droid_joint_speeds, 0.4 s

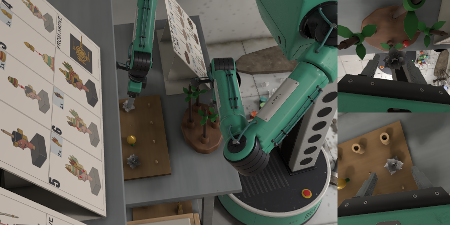R joints 76 27 -115 86 57 -58 -86, 628 -154 99, 28 -9 -96, -30 -95 1, 82. L joints 66 30 -105 128 55 -77 -97, 333 47 182, 0 -12 -99, -35 -93 11, 66. Torso joints 785. Camera 728 1007 1467, -13 -60 -79, -96 27 -5

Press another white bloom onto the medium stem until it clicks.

[0.00, 0.00, 0.00, 0.00, 0.00, 0.00, 0.00, 0.25, 0.14, 0.03, 0.11, 0.13, 0.18, -0.10, 0.04, 0.40, 0.000]
